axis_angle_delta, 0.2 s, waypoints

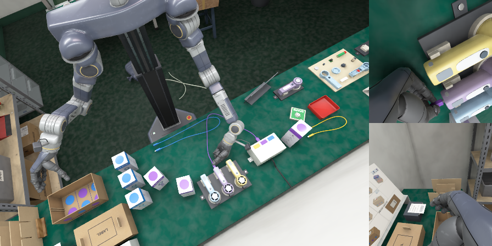R 424 -518 393, 71 -2 -71, -3 -100 0, 93, tips 15 -7 124, 21 101 125, 3 100 125, -13 101 122, -27 98 106. L 543 124 38, 35 -93 -14, -4 -17 99, 0, tips 16 -35 124, 17 -52 126, 5 -41 113, -10 -42 56, -22 -41 51. Base. Camera 766 -14 1111, -44 7 -90, 39 91 -12

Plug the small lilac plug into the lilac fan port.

right position: 0.2 0.0 -0.1; rotation: -0.20 0.98 0.01 0.1; gripper: 9.3; thumb: 0.0 0.0 0.0; index: 0.0 0.0 0.0; middle: 0.0 0.0 0.0; little: 0.0 0.3 -0.1
left position: 1.2 0.1 0.2; rotation: -0.01 -0.34 0.94 0.8; gripper: 0.1; thumb: 0.3 -2.0 -0.7; index: 0.4 1.7 -0.7; middle: -0.1 -0.2 0.2; ring: 0.0 0.0 0.0; little: 0.0 0.0 0.1
base: 0.0 0.0 0.0
